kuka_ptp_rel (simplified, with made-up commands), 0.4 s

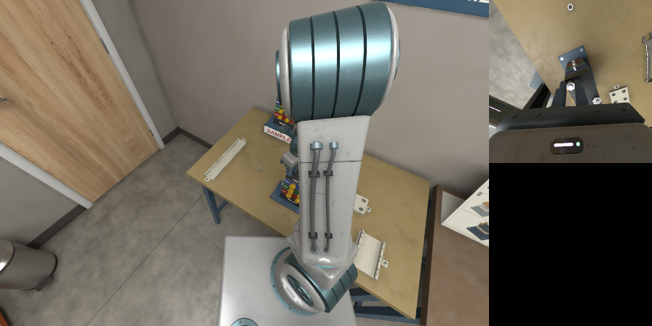R joints -40 19 -47 135 27 34 112, 405 -9 216, 2 2 -100, 64 -77 0, 16. Torso joints 606. Base. Camera -3 153 808, 59 2 -80, 3 -100 0

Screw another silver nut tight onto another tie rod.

PTP_REL {A1 -10.67, A2 5.45, A3 -12.92, A4 0.21, A5 9.87, A6 2.94, A7 38.15}
GRIP(0.0)
